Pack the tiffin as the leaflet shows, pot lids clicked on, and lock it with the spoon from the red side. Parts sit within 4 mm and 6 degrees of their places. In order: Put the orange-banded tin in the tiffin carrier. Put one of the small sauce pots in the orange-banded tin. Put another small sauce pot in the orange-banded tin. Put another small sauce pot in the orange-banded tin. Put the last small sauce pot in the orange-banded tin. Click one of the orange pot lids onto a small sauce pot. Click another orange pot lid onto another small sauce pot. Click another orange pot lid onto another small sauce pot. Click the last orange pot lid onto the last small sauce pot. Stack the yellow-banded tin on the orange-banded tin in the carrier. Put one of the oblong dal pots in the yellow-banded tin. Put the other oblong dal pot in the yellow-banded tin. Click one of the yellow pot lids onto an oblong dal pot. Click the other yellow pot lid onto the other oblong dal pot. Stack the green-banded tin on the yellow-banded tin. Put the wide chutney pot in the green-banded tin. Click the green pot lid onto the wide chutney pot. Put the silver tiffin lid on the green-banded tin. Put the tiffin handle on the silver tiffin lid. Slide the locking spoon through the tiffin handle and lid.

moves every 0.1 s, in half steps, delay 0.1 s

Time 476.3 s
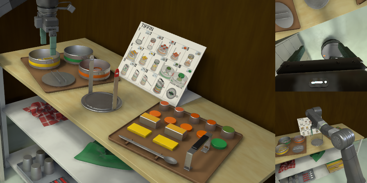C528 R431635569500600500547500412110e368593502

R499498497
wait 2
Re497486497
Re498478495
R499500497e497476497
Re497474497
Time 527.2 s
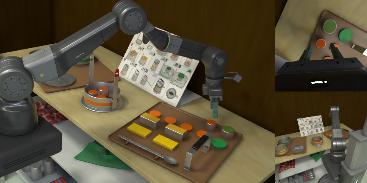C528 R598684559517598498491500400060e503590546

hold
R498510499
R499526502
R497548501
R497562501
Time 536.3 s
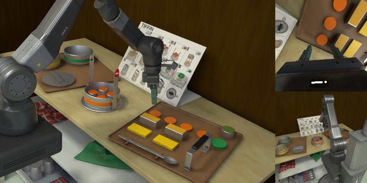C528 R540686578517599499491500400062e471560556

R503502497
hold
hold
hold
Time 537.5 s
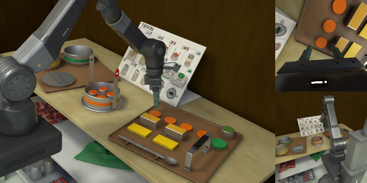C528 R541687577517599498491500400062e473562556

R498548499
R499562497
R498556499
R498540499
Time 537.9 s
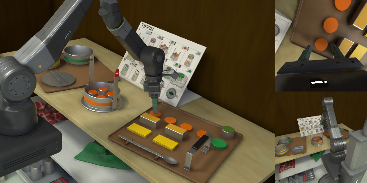C528 R541699577517599498491500400065e479568560

R498518499
hold
hold
R500498500501500498471
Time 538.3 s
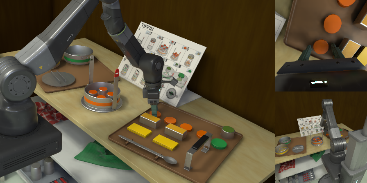C528 R541702577517599498491500400065e480570561

R500500500
hold
hold
hold
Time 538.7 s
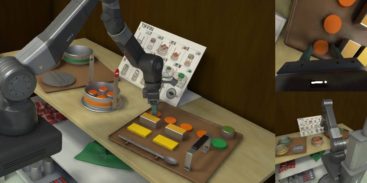C528 R541703577518598499491500400049e480570561

hold
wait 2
R498482499
R496462500
R485436509
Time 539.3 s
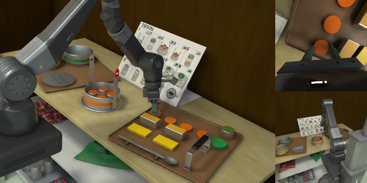C528 R541699577518598499491500400049e478567560

R473416519
R456410532
R444416541
R433432552
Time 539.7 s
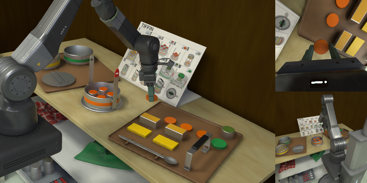C528 R533680584518598499491500400049e465556557

R423446554
R412462554
R407474550
R401488539
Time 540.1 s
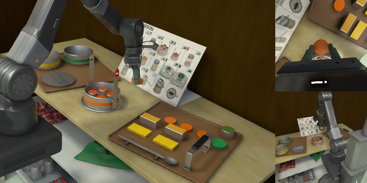C528 R514672596518598498491500400049e450550558

R399498524
R413504507
R433506494
R461506490
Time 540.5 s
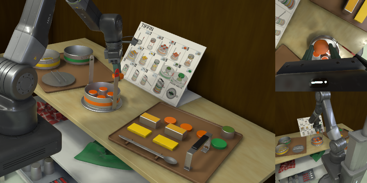C528 R496672599518598499491500400049e440546557

R480504491
hold
hold
hold
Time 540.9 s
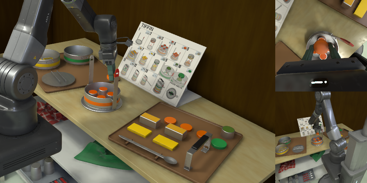C528 R493673598518598499491500400049e439545557

R498498499
R498502499
R498518499499500497500
R498536499499500493500
R496548498500498489500
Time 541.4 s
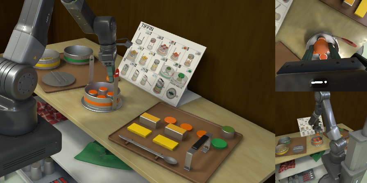C528 R493677599520598498491500400049e440547560

R497552497499498487500
R499554497499500487500
R496550498499500487500
R496534498501500492500
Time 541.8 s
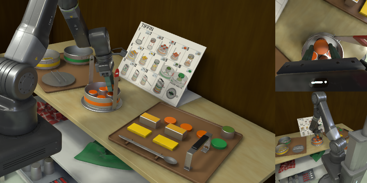C528 R492689598530595497491499400049e443553569

R498518499
R503508497
R505504498
R505502498499500502500
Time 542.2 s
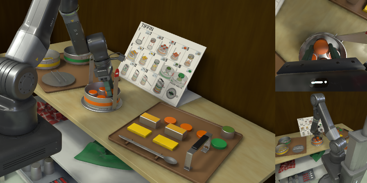C528 R493692598530595497491500400049e445555571

R501504498500500504500
R499504497502500512500
R499504497501500518500
R498506499502500516500
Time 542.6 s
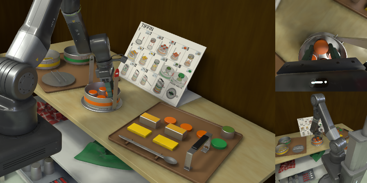C528 R493693598523597498491500400049e447555571

R498510499502500512500
R499512497
R499516497499500502500
R499518497
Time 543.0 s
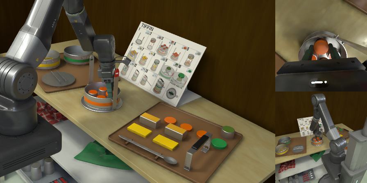C528 R493694598518598499491500400049e448556571

R498518499
R498514499
R498508499499500502510
R499506497
R499504497
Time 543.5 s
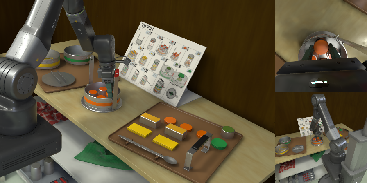C528 R493694598518598498491500400049e448556571

hold
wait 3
R498498499
hold
hold
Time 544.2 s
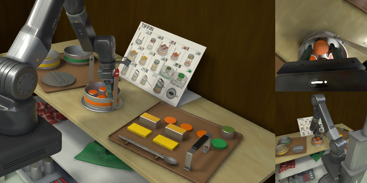C528 R493694598517598498491500400059e448556571

hold
hold
hold
R500498496
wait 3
R500484500
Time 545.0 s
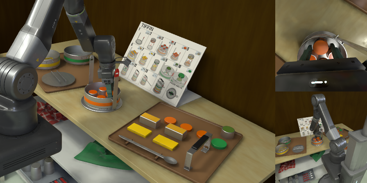C528 R493694598517598498491500400059e448556571

R500462500
R499434497
R501414498
R510416507501500503500
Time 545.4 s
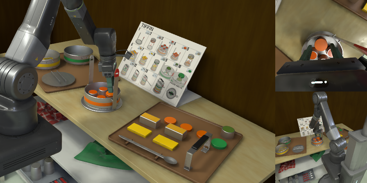C528 R493681598517598498491500400059e443549562

R526432515500500504500
R557462520500500506500
R583488513500500511500
R596508495501500513500
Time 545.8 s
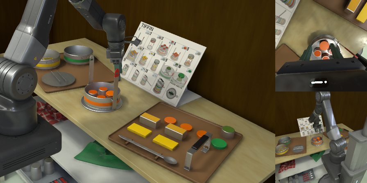C528 R505672602512599499492500400059e447549560

R594518472501500513509
R589522455502500512500
R582524444502500512500
R578524438502500512500
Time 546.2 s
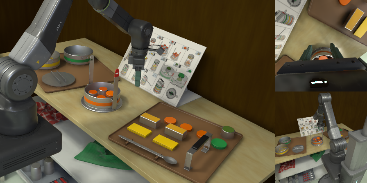C528 R525677593501600500492500400068e463556559

R576524434501500513500
R573524431501500513500
R571524430500500511500
R570522432500500511500
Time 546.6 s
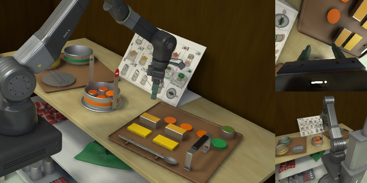C528 R539682580492600501492500400068e475562556

R568520437502502512500
R560518451501502509500
R546514467500500506500
R529508484500500504500
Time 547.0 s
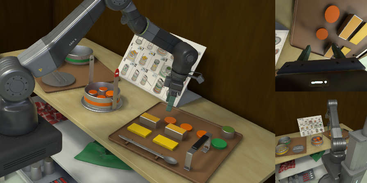C528 R554687567484599502491500400068e490574549

R514502493
hold
R498498499
hold
hold
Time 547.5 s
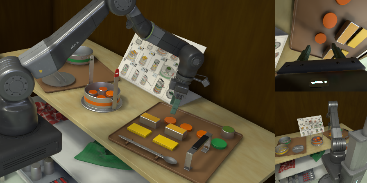C528 R556687566483599502491500400068e492576549

hold
hold
R497498503
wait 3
R498510499
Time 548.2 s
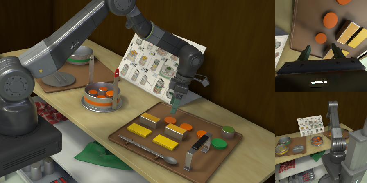C528 R556687566483599502491500400068e492576549

R498524499
R498546499
R498562499
R498556499
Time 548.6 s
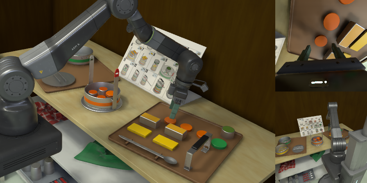C528 R556697566483599502491500400068e495581551

R498540499
R497518501
R497504501
hold
